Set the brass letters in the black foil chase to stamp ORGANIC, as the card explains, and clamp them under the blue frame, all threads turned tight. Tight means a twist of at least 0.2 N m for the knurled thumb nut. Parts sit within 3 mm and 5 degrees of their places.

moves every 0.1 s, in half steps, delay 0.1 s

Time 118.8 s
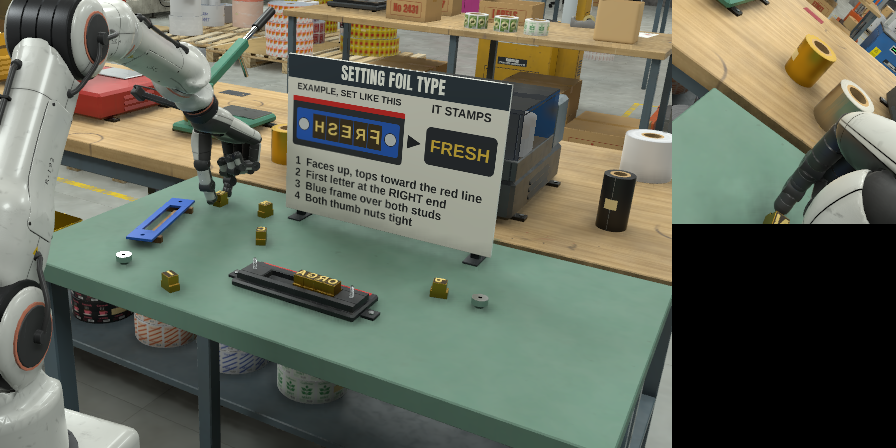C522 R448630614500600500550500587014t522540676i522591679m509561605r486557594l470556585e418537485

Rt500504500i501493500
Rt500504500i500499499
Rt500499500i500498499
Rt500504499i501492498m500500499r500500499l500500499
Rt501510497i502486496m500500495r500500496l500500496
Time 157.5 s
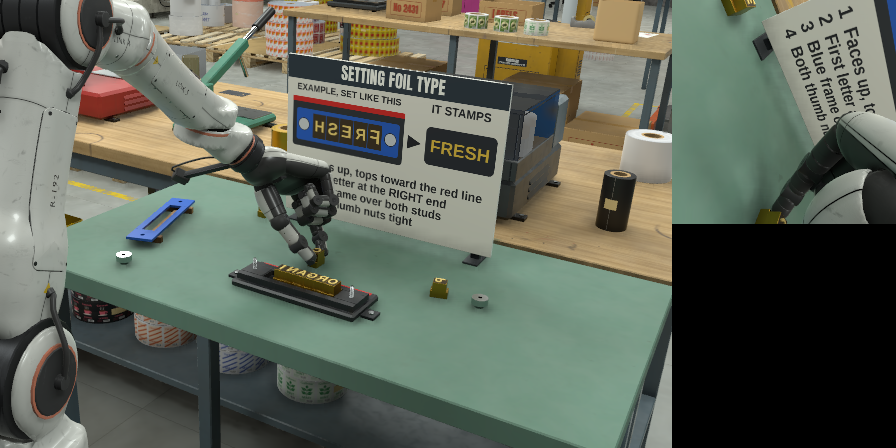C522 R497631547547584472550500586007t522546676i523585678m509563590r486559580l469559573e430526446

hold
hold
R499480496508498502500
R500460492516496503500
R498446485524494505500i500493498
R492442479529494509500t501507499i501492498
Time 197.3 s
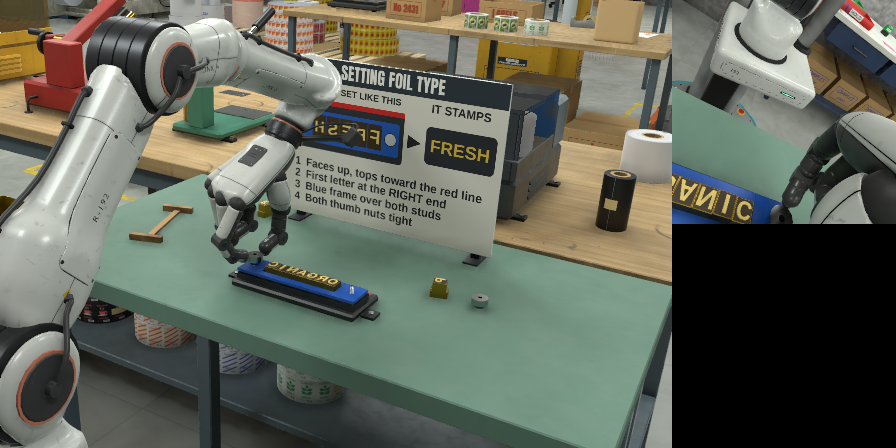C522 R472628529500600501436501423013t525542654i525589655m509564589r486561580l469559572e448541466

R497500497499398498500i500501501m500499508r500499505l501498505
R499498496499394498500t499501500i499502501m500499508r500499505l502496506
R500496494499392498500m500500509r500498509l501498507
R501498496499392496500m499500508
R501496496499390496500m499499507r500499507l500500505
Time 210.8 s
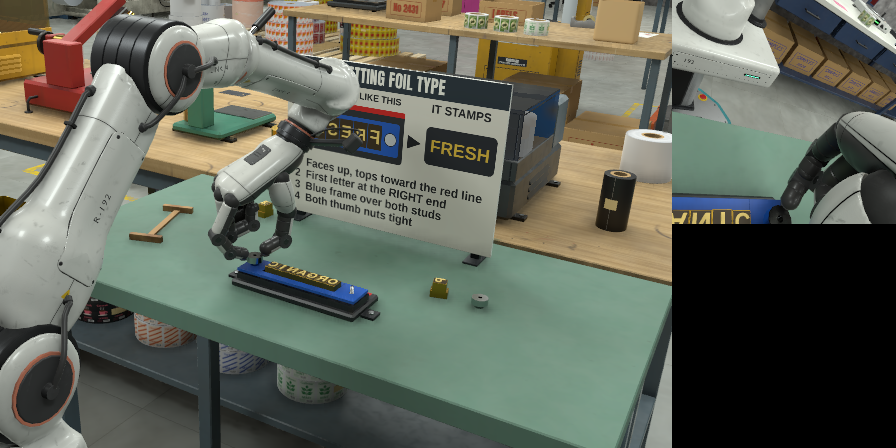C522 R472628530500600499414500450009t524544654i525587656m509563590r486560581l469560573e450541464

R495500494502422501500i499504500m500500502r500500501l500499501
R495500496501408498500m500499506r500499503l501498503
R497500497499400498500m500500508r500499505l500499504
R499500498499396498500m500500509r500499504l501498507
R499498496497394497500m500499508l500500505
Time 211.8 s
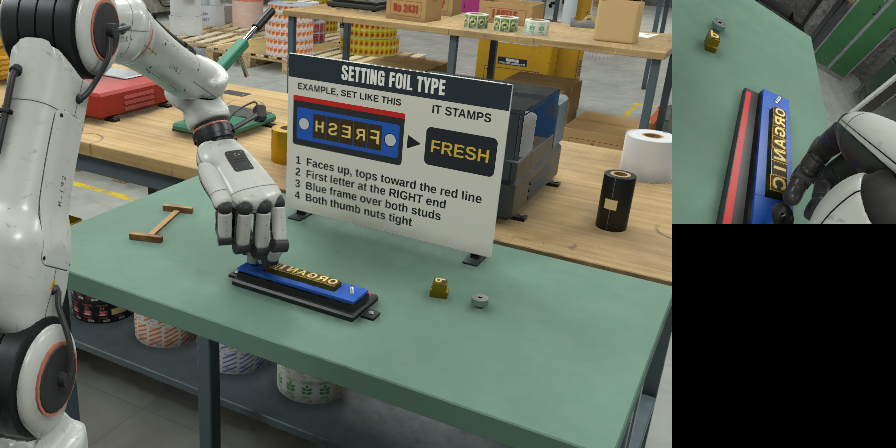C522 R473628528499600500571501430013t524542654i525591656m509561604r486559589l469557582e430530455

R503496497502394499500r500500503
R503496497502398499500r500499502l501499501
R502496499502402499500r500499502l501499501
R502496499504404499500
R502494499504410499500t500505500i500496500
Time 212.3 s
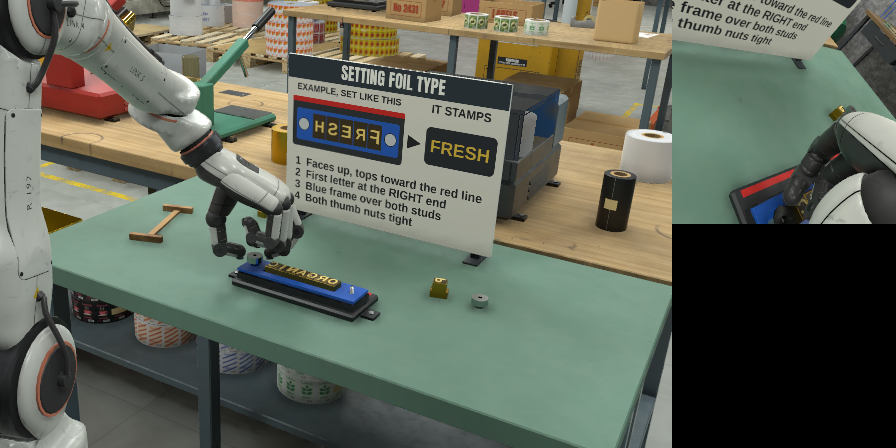C522 R473629528499600498598501520013t524542654i524591656m509561605r486557593l470555584e425521429

R501494498504420499500
R502496499504442499500i501495500
R504496499504472499500t500502500i501495500
Rt500498500i500499500
Rt500502498i500498498m500501499r500500498l500501498
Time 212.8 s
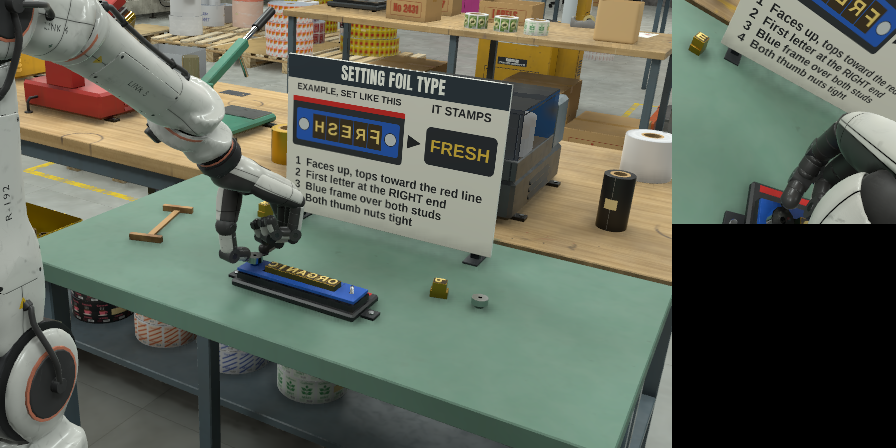C522 R474628528501600499574500567007t524546655i525587657m509561605r486557593l470555585e422519416

Rt501506497i501495497m500500495r500500496l501500496
R499500498502510501500t501509497i501491497r500500496l501501496
R499500498499536502500m500500495r500500496l501501496
R497500497499562502500i501492497m500500496r500500496l501501496
R497502497500582500500m500500496r500501496
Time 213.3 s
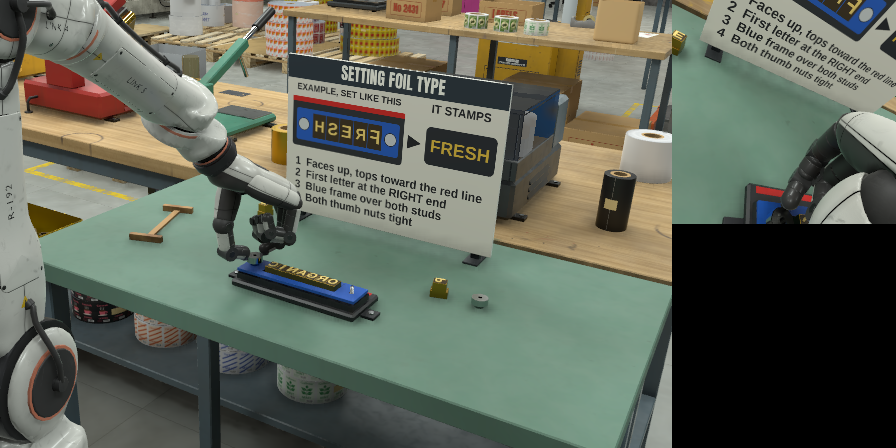C522 R474628528499600500585501552007t524546655i525586656m509562599r486557588l470557580e423519417

R495502496498592499500m500500496r500501496l500501497
R495502496496596501500m500500496r500501496l500501497
R495504496496600501500m500500496r500501496l500501497
R494504498498604501500m500501496r499501497l500501497
R492504498498606501500
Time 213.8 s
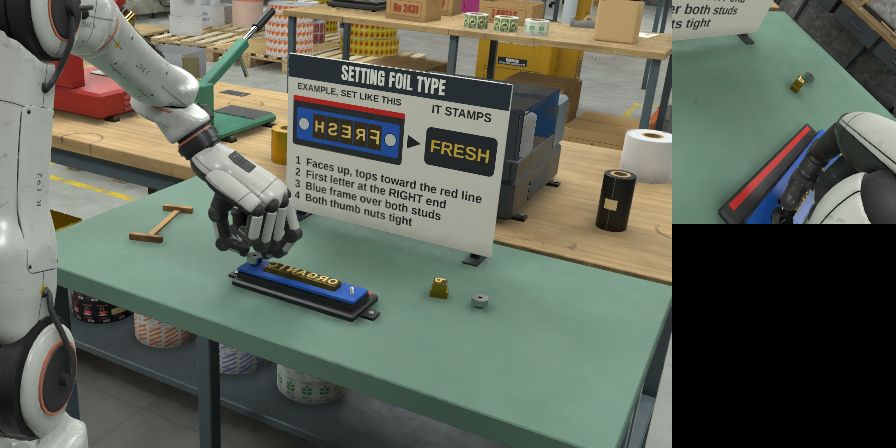C522 R473628528501600501594500466006t525546655i525586656m509562592r486559582l470558574e425523438

R492504498497608503500m500502498r499502498l500501498
R492504500497610503500
R494504500499610504500
R494504500499608504500
R495504503499606504500
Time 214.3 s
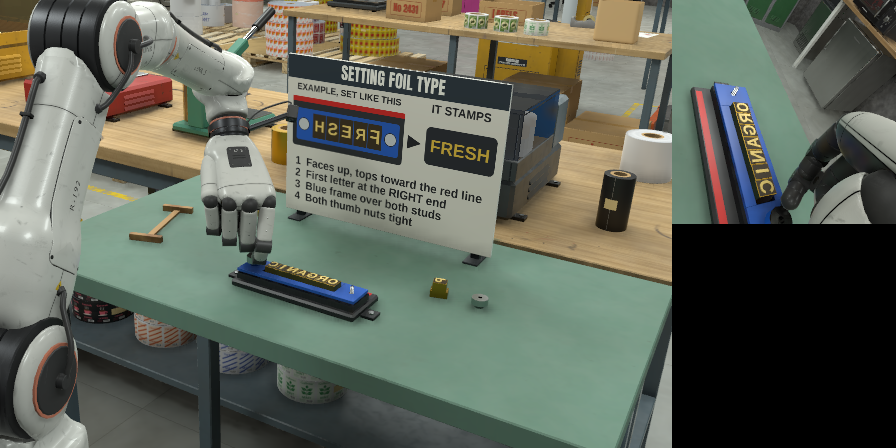C522 R473628528501600500519500402007t525546655i525586656m509564589r485560580l469559572e434535463

R497504503501608504500
R499504502501604502500
R499504502501598502500
R500502500501592504500
R500502500503580505500t500506498i501495498
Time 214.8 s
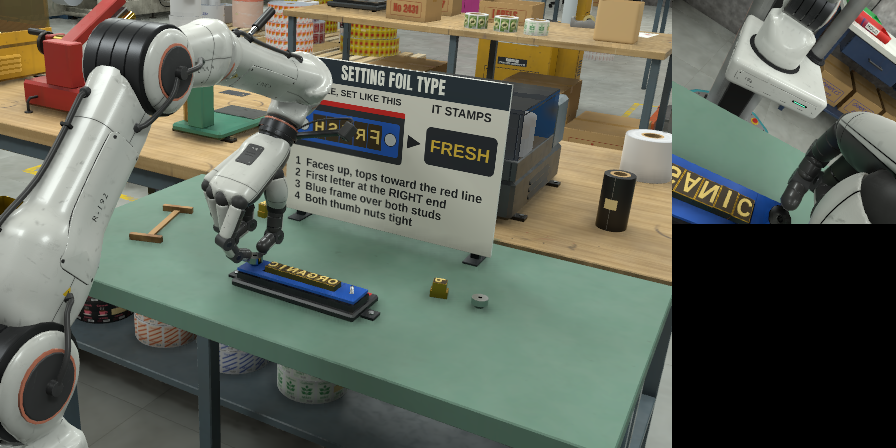C522 R472628529502600499430500429007t525546654i525585656m509564589r485560580l469559572e446542468

R500502500503546503500t500502499i500499499
R498502499504516501500t501500500i500501500
R498502499504500501500t501499500i500502500
R499500498502488501500t500498500i499503500
R497500497502460501500t500497500i500503500
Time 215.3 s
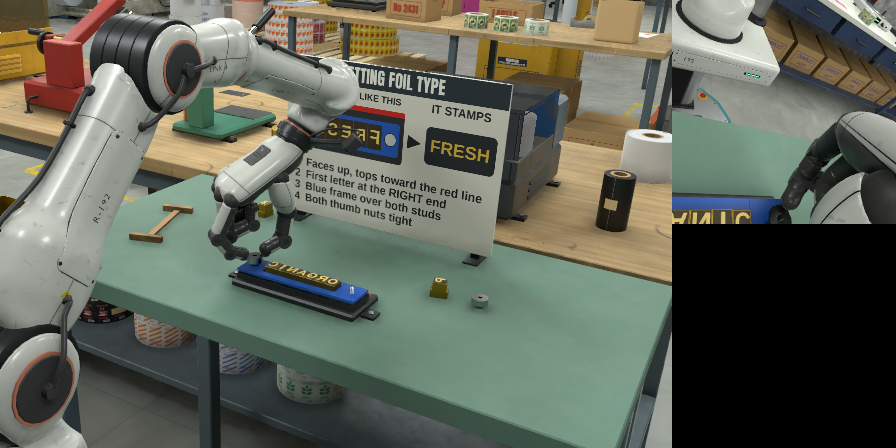C522 R472628530500600500413500451008t525545654i525586655m509564589r485560580l469559572e450540464

R497500497502430501500t500496500i500503500
R497500497500412500500
R497500495498404499500t500499501i499502501m500498506r500497504l500499502
R497500495499396498500m500497510r501497509l500497508
R499498496499392498500m500498511r501497509l500498505
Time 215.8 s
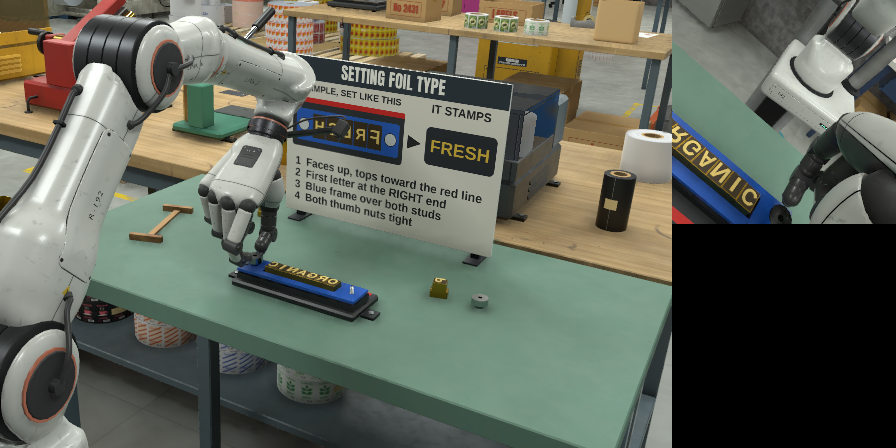C522 R472628529499600501459501409014t525541654i525590656m509563591r485559580l469559573e444541468

R499496496497392497500i500501500m500500509r501500504l501497505
R501498496499392496500r500500503l502498504
R501498496501390496500r499500503
R501496496501392498500m500501502
R503494497501392498500r500500503l500500502
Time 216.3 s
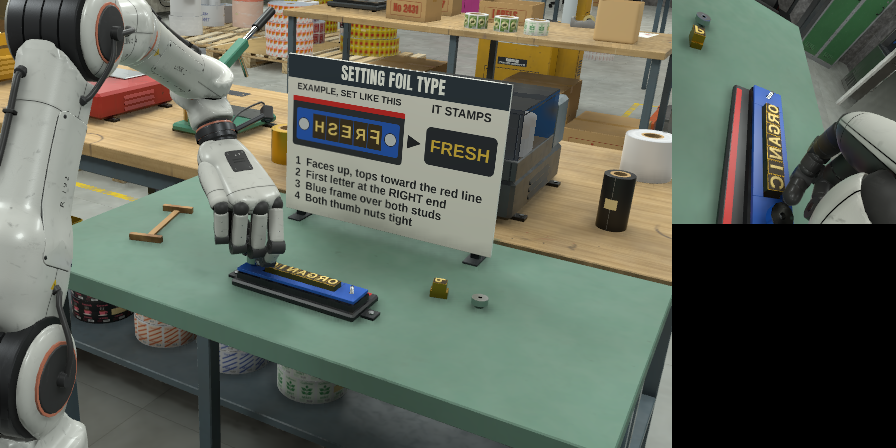C522 R472629528499600500557501418014t525542655i525591656m509561604r486557590l470554582e431531457

R505496497501394498500l500501502
R503496497502396499500
R502496499502400499500
R502496499504402499500
R502494499504406499500t500503499i500498500
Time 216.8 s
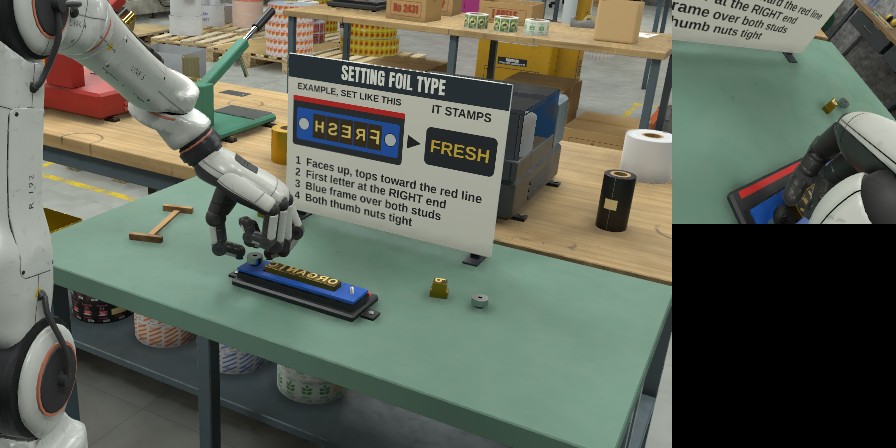C522 R473629528499600498599501513014t525542655i525591656m509562605r486557593l470555584e425521431

R502494499504418499500t499505499i500496500
R502496499504432499500i500495501
R504496499506460500500t500503500i501495500
Ri500500499
Rt500499500i500498499
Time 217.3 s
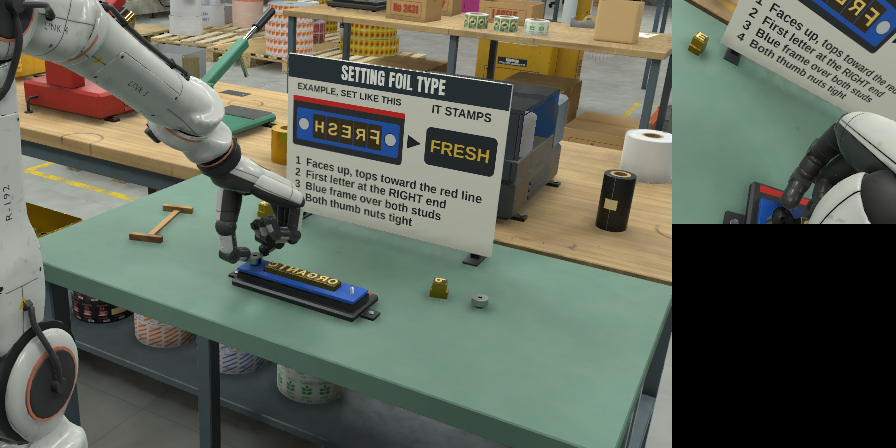C522 R474628528500600499575501567008t524546655i525587657m509562605r486557593l470555584e422519416

R500498500500500500500t501502498i501495498m500500497r500501498l500500498
R500498500500500500500t501506497i501492497m500499495r500500496l501501496
R501500498500504500500t501508497i501491497r500500496
R499500498500524500500t501509497m500500495r499500496l501501496
R497500497500552500500m500500495r499500496l501501497
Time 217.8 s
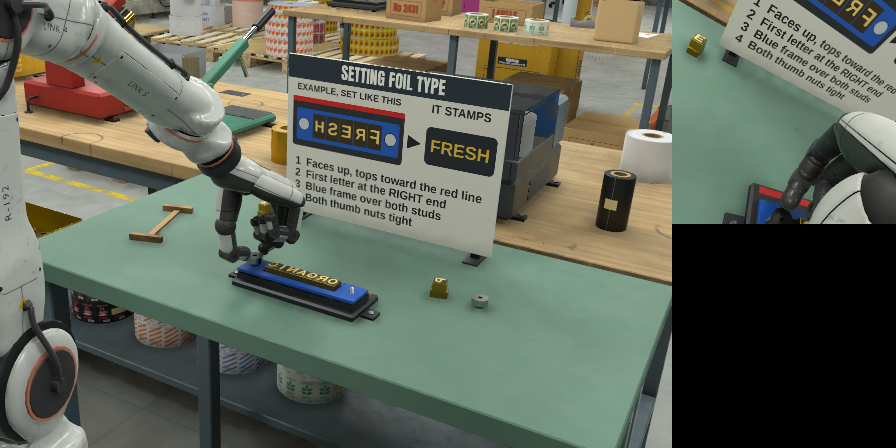C522 R474628528500600500575500566007t524545654i525586656m509561601r486557590l470556581e422519415

R497502497500574500500i502491496r500501496l501501497
R497502497499588502500m500500496r500501496l500501497
R495504496498594501500m500500496r500501496l500501497
R495504496496596501500
R494504498496602501500m500501496r500501497l500501497
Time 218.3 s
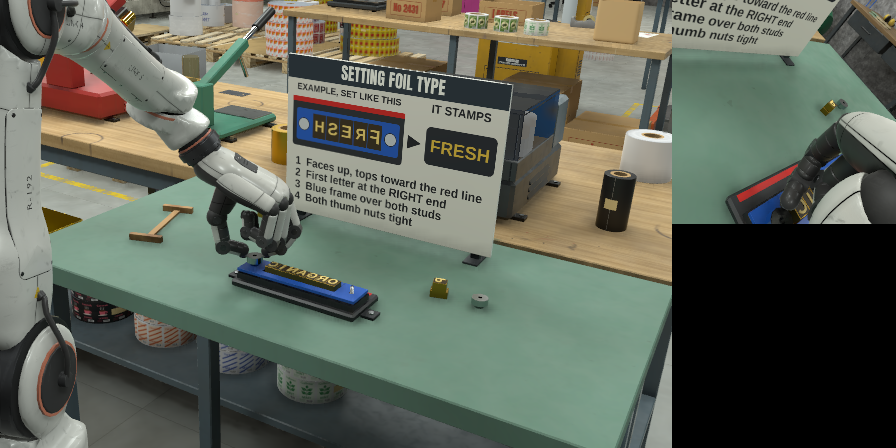C522 R474628528500600501600500494006t524546655i526586657m509562593r486558583l470558575e424521429

R492504498498604501500
R492504498498604501500m500502498r499502498l500501498
R492504498497604503500
R492504500497604503500
R494506500499606504500m500500499r500502499
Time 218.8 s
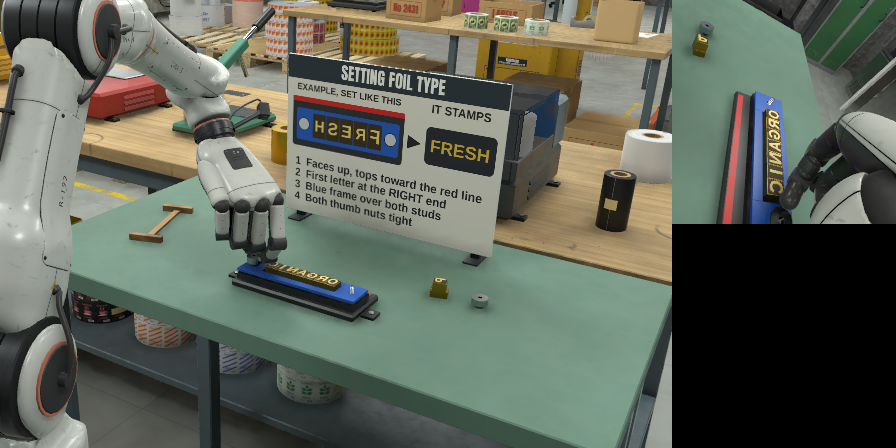C522 R473627528501600501559500419007t525546655i526586657m509564590r486560580l469559572e430531456

R495504503499606504500
R497504503499600504500t501506497i501493497r500501499
R498504501501564504500t500502499i500497499r500499500
R498504499501526502500t500499500i500501500m500500501
R498504499501504502500i500502500
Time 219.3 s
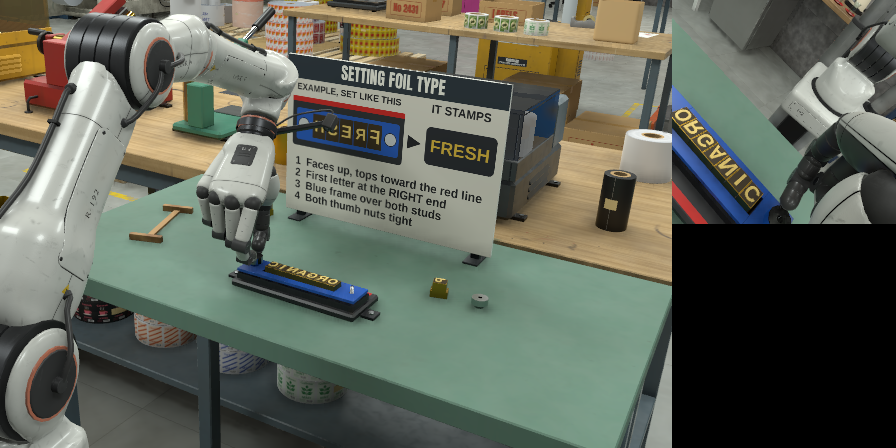C522 R472628529501600500474500403007t525546654i526585656m509564589r486561580l469559572e441541468

R498502499501492502500t500498500i500503500
R499500496502460501500t500497500i500503500
R499498496500426500500t499495500i499506500m500500502r500499502l500499501
R499496496500410500500t499494500i498507500m500499507r500500505l501498505
R501498496501406498500t500496500m500498510r500499505l500498504
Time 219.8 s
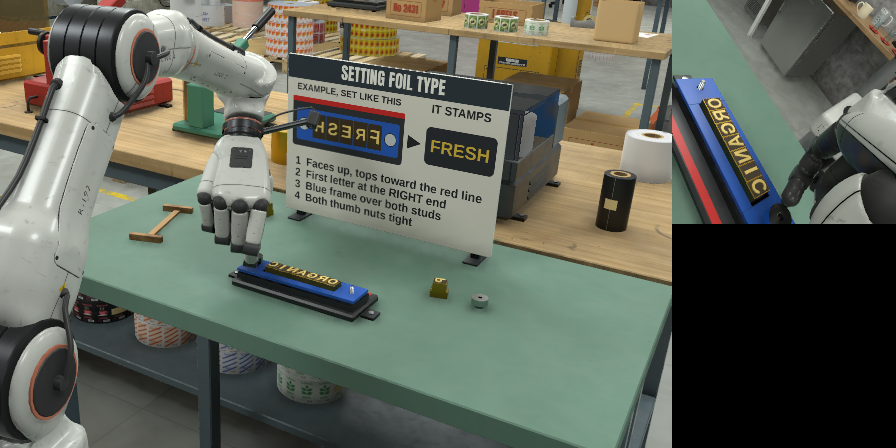C522 R472628529499600500511500401014t524542654i525591656m509564591r486560581l469559573e438539466

R501496496501406498500t500498500m500498510r500498509l501498508
R501496496501410498500m500500508r500498507l500499505
R501496496501440498500r500499507l500500504
Rr500500503l501500502
R500498500m499500501r500500502l501500502
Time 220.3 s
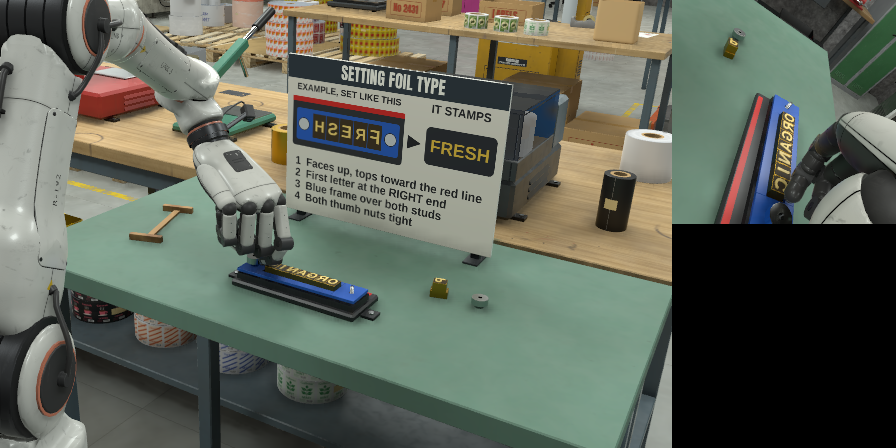C522 R473628528500600500573500432019t524539654i524595656m509562604r486557592l469556582e429529453

Rl501500502
Rm500500501l500499502
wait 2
R499498496
Rl501500500
hold
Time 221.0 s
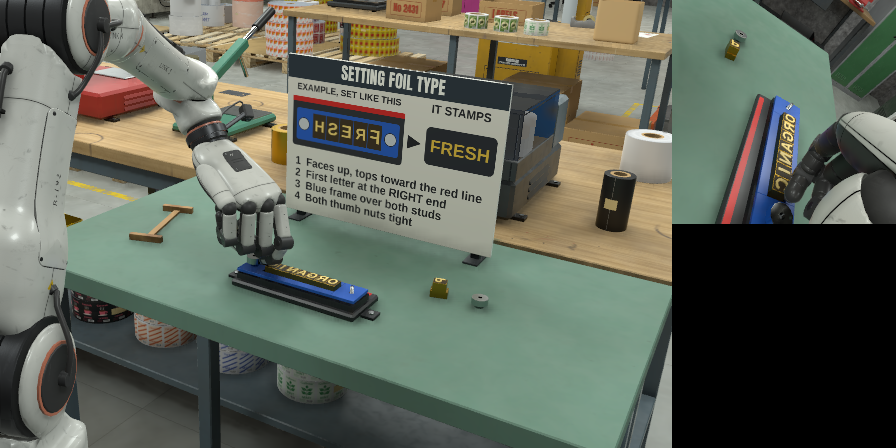C522 R472628528500600500573500432018t524539654i524595656m509562605r486557594l469555584e428528452

hold
R501476498502498501500
R503454497507496498500
R513442491515494492500
R527446485523492486500
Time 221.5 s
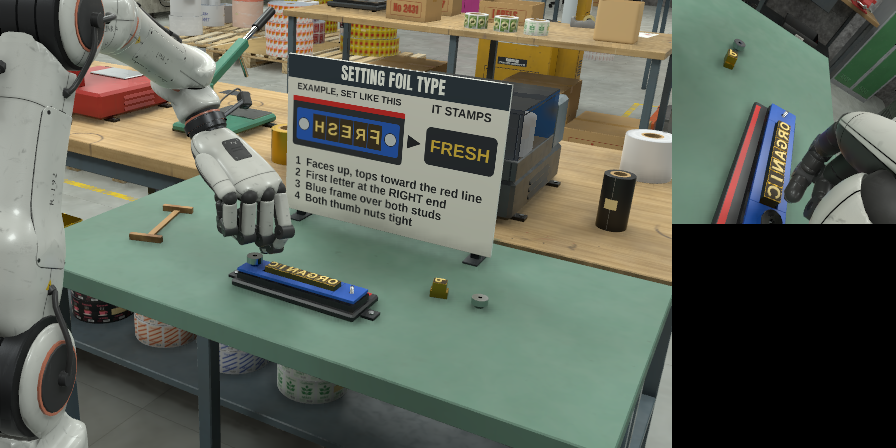C522 R473622528501600504575501433018t524539654i524595656m509562605r486557594l470555584e428527449

R543458482528490483500
R556470479529490480500
R565480478528490475500
R568486477527490475500
R574494476523490472500
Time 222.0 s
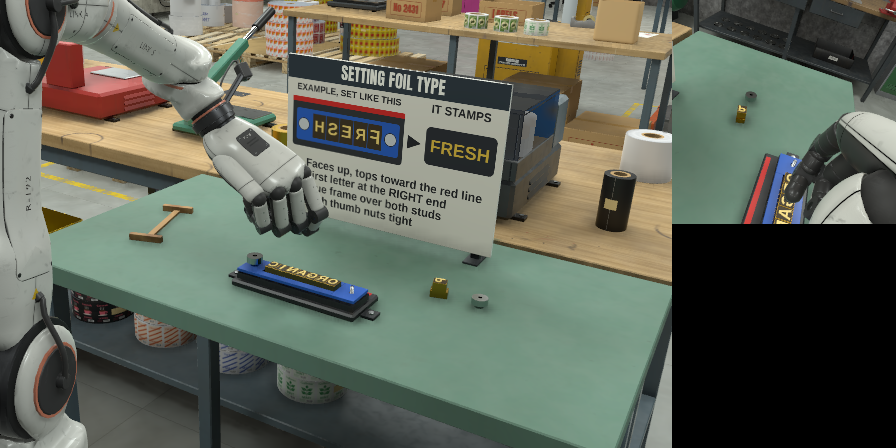C522 R488613525517594530581503442018t524539654i524595656m509562605r486557594l470555584e425521428

R582498477520492468500
R593502476512490468500
R601502476504490472500
R605500477494490477500
R607498478486490483500
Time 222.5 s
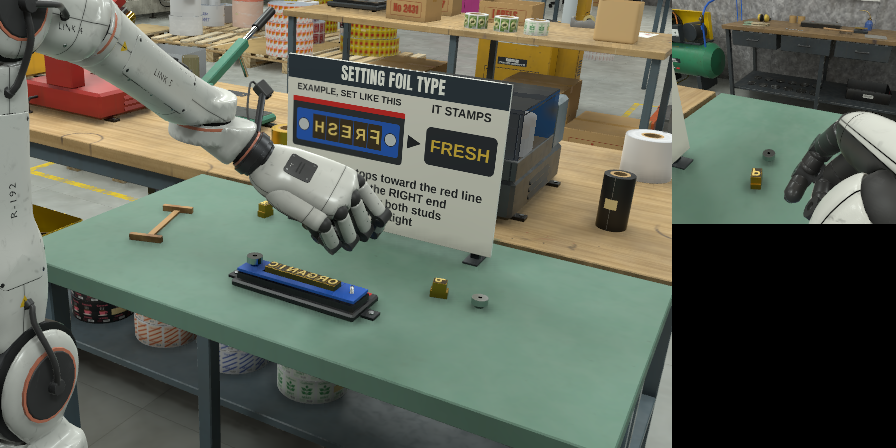C522 R510612520534584543586490450018t524539654i524595656m509562605r486557594l470555584e424520420

R606496480477490493500
R606498482470490501500
R598498486470490510500
R589500487471492514500
R579504488473490519500
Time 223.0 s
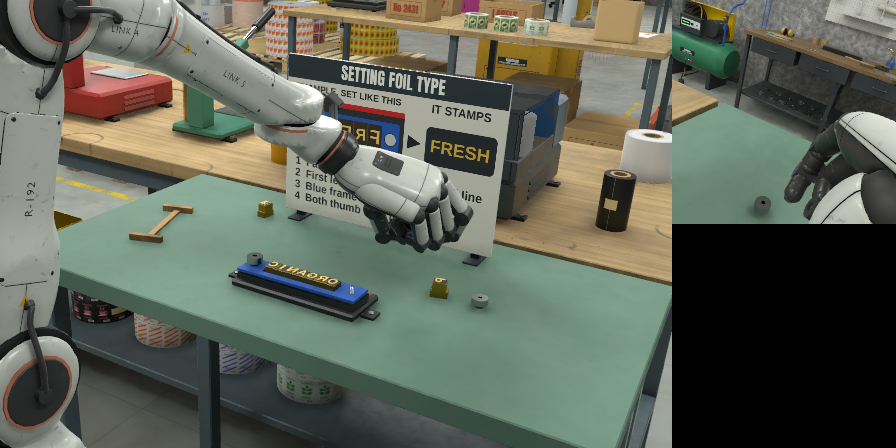C522 R540613514529592526592481466018t524539654i524595656m509562605r486557594l470555584e432521428

R574510489475490522500
R570518490475490522500
R563530492477490522500
R544538494482490519500
R526536497487492515500
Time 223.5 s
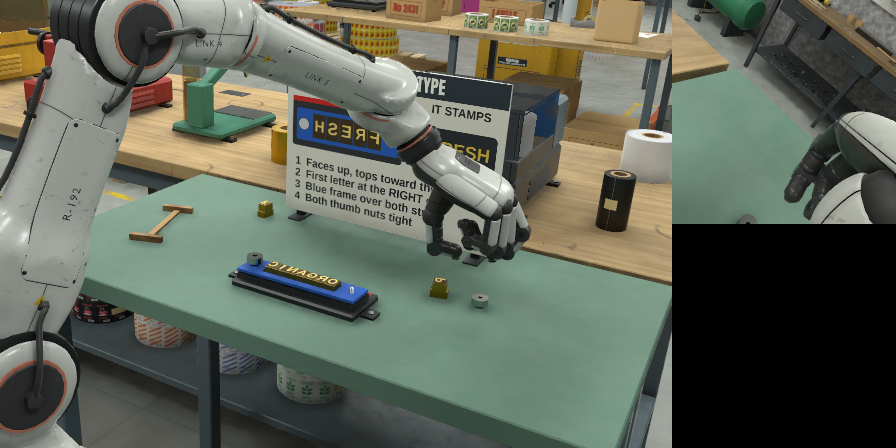C522 R557619511506600504597496478018t524539654i524595656m509562605r486557594l470555584e448528440

R511522499493496508500
hold
hold
hold
hold
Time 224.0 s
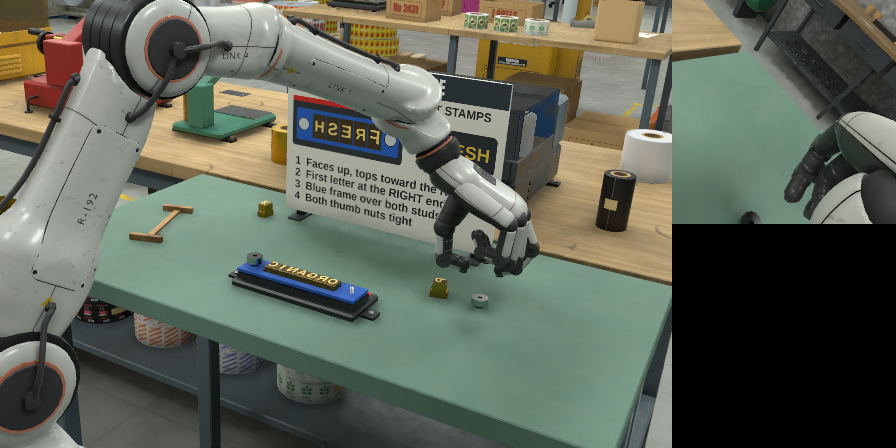C522 R559623511499600500598500481018t524539654i524595656m509562605r486557594l470555584e454531444

hold
hold
R498496499
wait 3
R503516505
R507532511
R507544511
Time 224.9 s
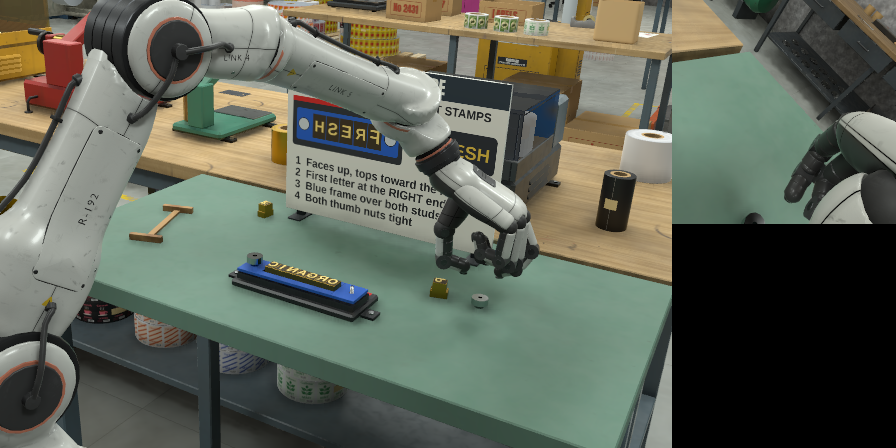C522 R560625512500600500598500481018t524539654i524595656m509562605r486557594l470555584e455532445

R505544506t500502500i500498500
R501538502t500505500i500496500
R500526500i500496500
R498510499i500495500
R499502498i500495500
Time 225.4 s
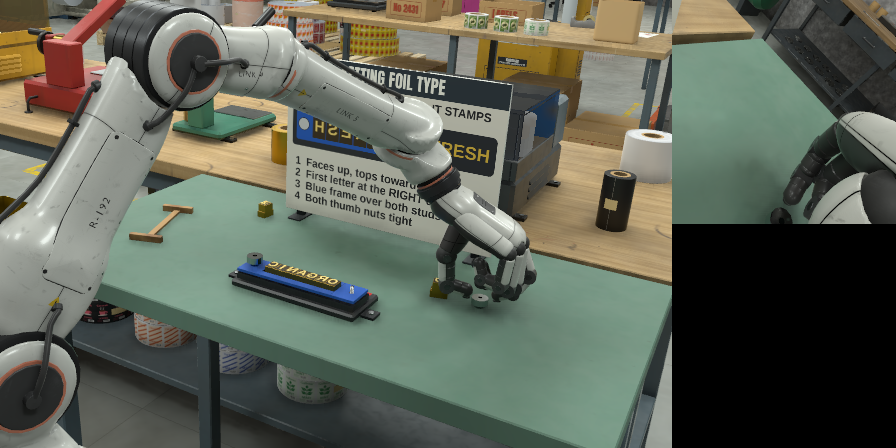C522 R561635513499600499598500481013t524543654i524592656m509562605r486557594l470555584e458535448

Rt500501500i500495500
Rt500502500i500495500
Rt500503500i500495500
Rt500504500i500498500
Rt500501499i500498499m500500499
Rt501502498i501497498m500500496r500500497l500501497
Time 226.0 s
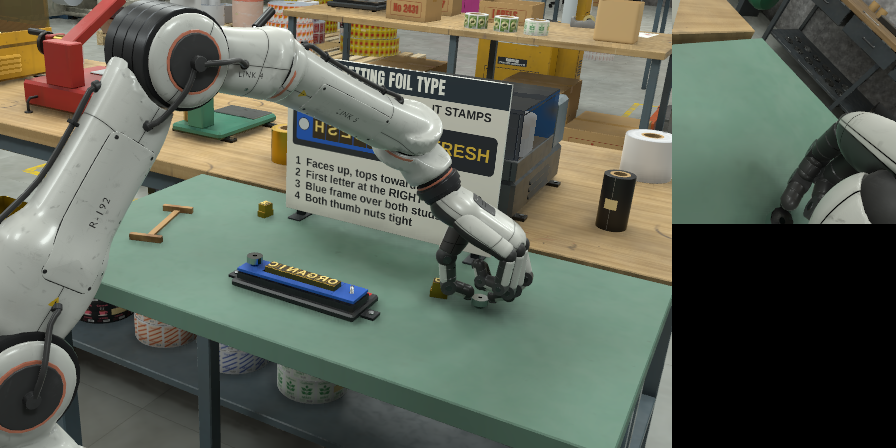C522 R561635513500600500598500481008t524545655i525586657m509562605r486557594l470555584e458535448

R499496498m500499495r500500496
R497484497503496497500t501504499i501496499m500500495r500500496l501500496
R494468498507492492500i500495499m500500496r500500496l500501497
R489452495508486486500t500505499m500500496r500500496l500501497
R481446492510480482500t500506498i501494497m500500496r500501496l500501497
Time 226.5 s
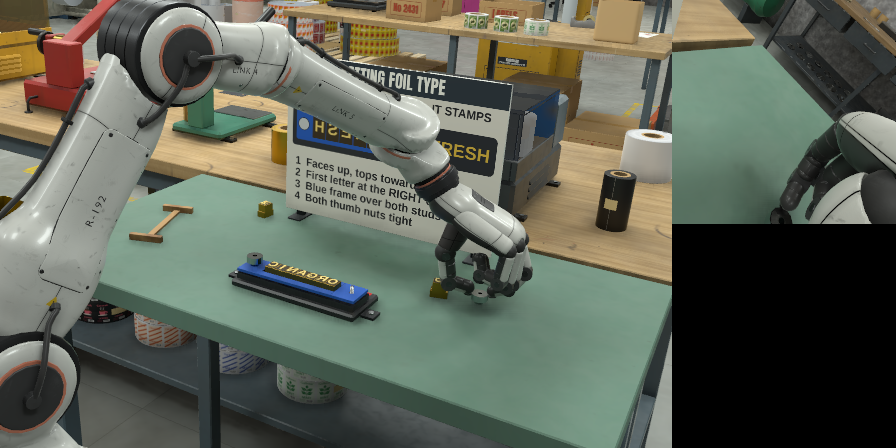C522 R561632513502600502599498484007t525545655i525585657m509562599r486557589l470556580e456533446

R469448491513478479500t500507498i501493497m500500496r500501496l501501497
R459452490513478479500t500508497i502492496m500501496l501501497
R445460490510474480500t500509497m500501497r499501497l500501497
R435468489508472481500i502491496m500501497r499501497l500501497
R423478485505470485500
